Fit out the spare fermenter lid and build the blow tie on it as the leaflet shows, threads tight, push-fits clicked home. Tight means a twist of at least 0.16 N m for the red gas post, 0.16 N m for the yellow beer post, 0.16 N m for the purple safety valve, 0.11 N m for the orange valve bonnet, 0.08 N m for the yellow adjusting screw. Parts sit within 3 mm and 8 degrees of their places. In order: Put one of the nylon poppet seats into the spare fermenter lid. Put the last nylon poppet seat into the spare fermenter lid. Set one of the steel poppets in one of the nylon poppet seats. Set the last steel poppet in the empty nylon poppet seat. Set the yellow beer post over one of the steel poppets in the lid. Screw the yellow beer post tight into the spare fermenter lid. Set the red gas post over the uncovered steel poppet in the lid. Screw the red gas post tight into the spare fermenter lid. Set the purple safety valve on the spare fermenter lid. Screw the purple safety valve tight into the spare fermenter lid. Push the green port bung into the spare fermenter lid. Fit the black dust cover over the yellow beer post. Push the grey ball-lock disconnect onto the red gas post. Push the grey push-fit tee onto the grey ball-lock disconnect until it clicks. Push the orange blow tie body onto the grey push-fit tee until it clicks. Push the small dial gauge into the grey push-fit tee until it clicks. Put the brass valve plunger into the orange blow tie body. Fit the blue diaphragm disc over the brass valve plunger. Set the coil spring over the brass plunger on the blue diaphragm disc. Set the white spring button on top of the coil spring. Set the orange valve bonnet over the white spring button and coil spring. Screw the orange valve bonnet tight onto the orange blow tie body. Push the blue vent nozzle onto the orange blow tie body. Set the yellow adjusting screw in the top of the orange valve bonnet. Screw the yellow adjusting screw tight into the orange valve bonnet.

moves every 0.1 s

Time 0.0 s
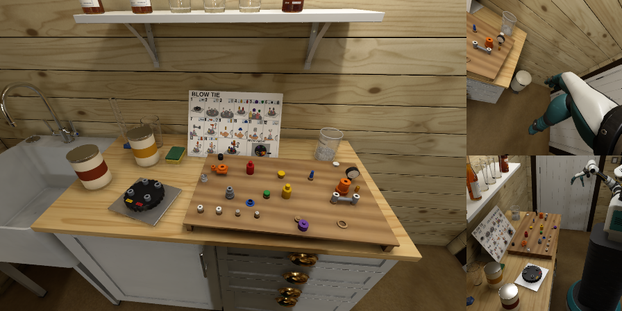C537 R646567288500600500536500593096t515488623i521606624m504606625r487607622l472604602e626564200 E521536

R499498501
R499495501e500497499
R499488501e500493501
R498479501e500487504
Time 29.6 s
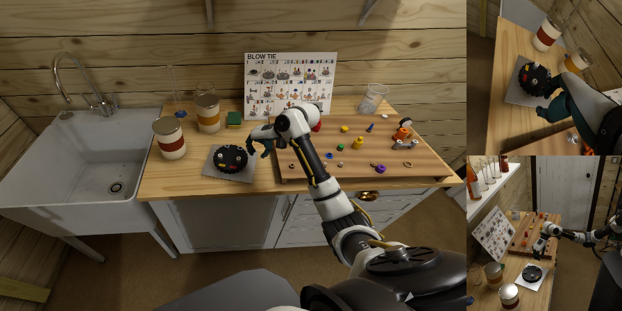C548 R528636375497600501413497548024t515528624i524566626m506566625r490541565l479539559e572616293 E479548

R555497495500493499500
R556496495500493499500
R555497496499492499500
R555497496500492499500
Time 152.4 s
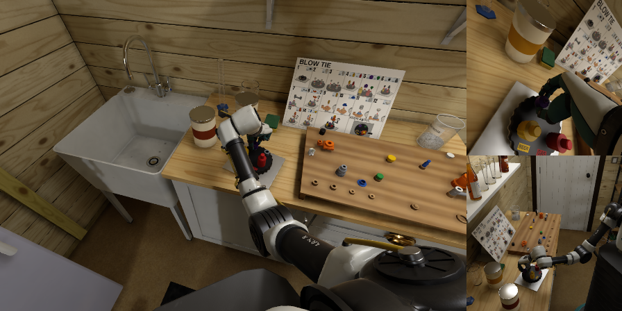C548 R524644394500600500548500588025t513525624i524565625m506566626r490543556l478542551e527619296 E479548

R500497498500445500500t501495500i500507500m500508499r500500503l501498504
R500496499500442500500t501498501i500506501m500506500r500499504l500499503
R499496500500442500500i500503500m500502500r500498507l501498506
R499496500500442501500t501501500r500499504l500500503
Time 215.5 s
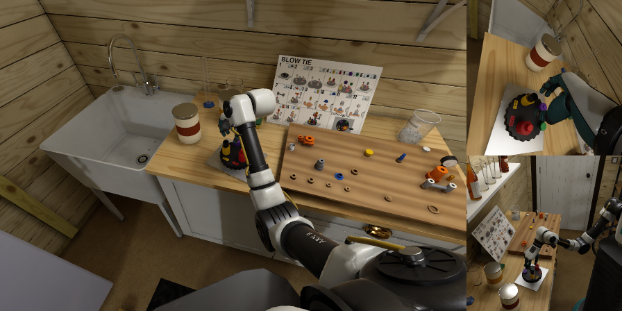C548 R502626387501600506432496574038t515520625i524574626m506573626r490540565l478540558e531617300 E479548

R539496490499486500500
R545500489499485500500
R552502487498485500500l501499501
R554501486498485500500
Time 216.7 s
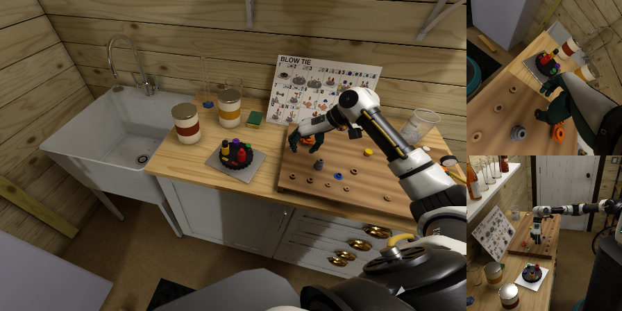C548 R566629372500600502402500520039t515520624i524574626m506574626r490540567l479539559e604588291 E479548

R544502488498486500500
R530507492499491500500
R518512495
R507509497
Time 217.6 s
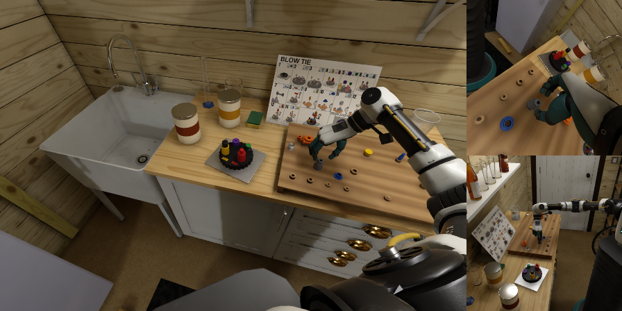C548 R581633369500600500400500507039t515520624i524574626m506574626r490540567l479539559e607583291 E479548

R499515499
R499519498
R499516499t500505500i500494500m500495500
R499511499
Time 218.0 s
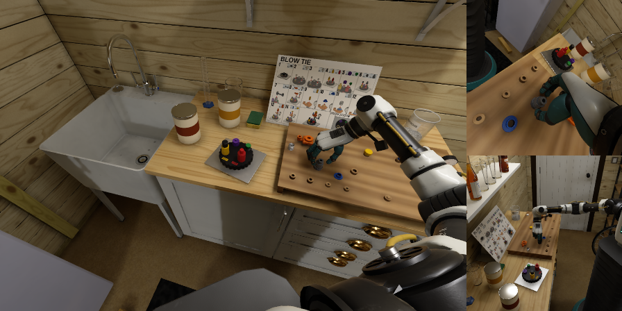C548 R581640368500600500400500507036t515521624i524572626m506573626r490540567l479539559e605588291 E479548

R499505499t500505500i500493500m500495500
Rt500504500i500493500m500494500
Rt500504500i500493500m500495500
Rt500504500i500493500m500494500
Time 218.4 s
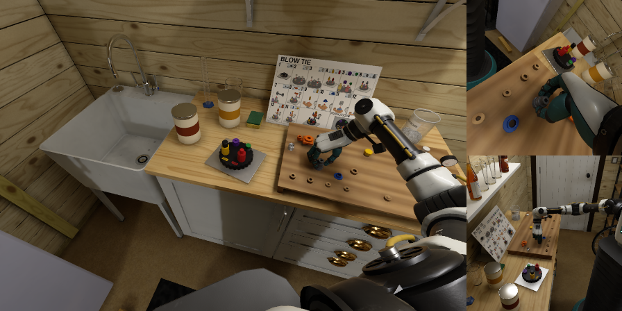C548 R581642368500600500400500507023t515527624i524564626m506565626r490540567l479539559e604589291 E479548

Rt500499500i500498499m500494500
Rt501505499i499496499m500498499
R499499499t501514496i498493497m500496497r500500498l500500498
Rt502522494i498490497m500493496r500500497
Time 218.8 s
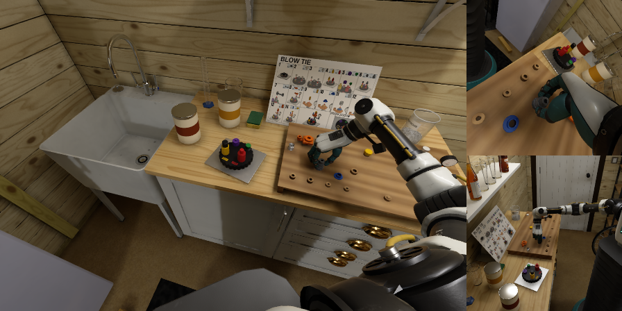C548 R581642368500600500400500507020t515527624i524561626m506563625r490540566l479539559e604589291 E479548

R499497499t502520494r500500497l501500497
R499492499i498489497r500500497
R499486499t502519494r500500497l501501498
R499482499m499492496r500500497l500500498
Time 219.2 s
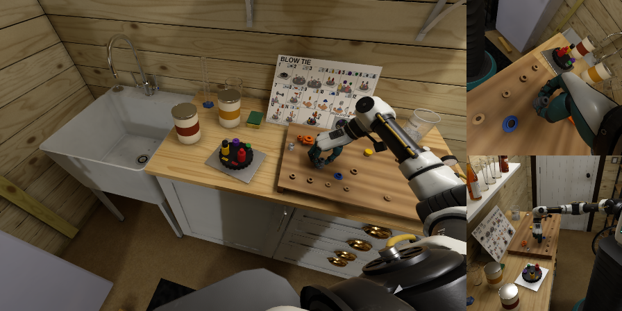C548 R581640368500600500400500507019t515528624i524562626m507563625r490540562l479540556e605587291 E479548

R499483499
R499489498t502520494i498488496m499491497r500500497l500500498
Rl500501498
Rt502521494r500501497l500501498
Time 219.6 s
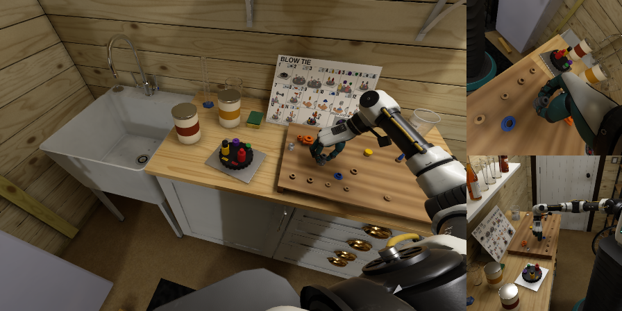C548 R581635368500600500400500507019t515528624i524562626m506563625r491540559l479540553e607584291 E479548

Rt502521493m500491496
Rl500501499
R494497500500502500500r499501499l500501499
R485495502500505500500
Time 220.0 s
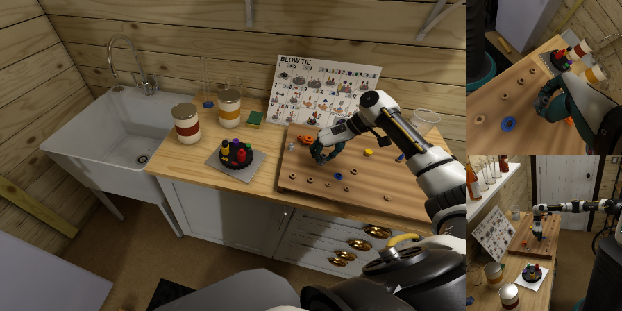C548 R580635368500600500400500508019t515528624i524562626m506563625r490541557l478541552e607585290 E479548

R473492504500510500500
R463489505500514500500r500502499
R456487506500517501500
R453486507500518501500
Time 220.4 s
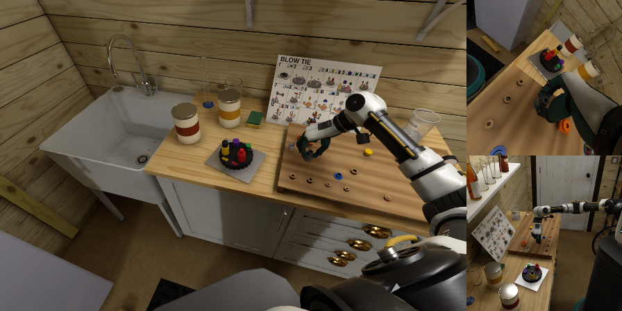C548 R566632371500600500403500526019t515528624i524562626m506563625r490542556l478541551e606587290 E479548

R453486508500518501500
R453486508500518501500
R453487508499518501500
R452487507499518501500
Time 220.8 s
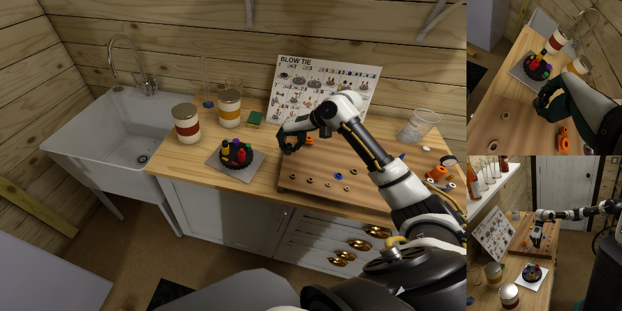C548 R548627374498600499413499550019t515528624i524562626m506563625r490543556l478541551e595600292 E479548

R452487508500519501500
R452486508500519501500
R454486507500518500500
R454487507500518500500
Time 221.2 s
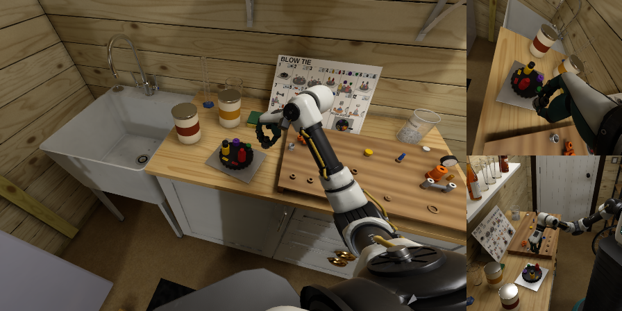C548 R529622378496600499429498571019t515528624i524562626m506563625r490543556l478541551e570614297 E479548

R457488506500518500500
R464490505499517500500
R474496503499512500500
R482504502500506500500
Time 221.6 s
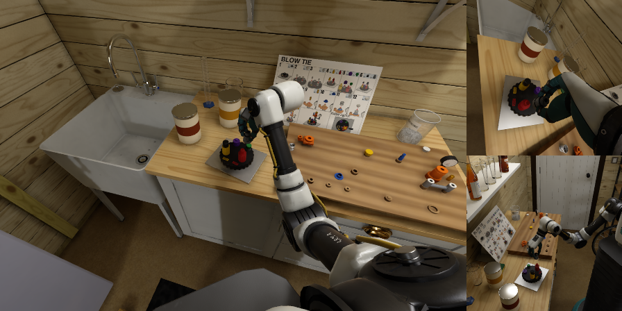C548 R514619380495600499447499585019t515528624i524562626m506563625r490543556l478541551e544619300 E479548

R490507501
hold
R499500499
hold
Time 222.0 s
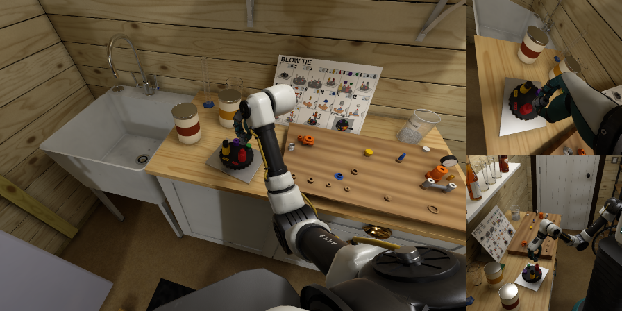C548 R511621381495600499448498586019t515528624i524562626m506563625r490543556l478541551e540619299 E479548

hold
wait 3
R499503497
R498508495501500499500
R498510494
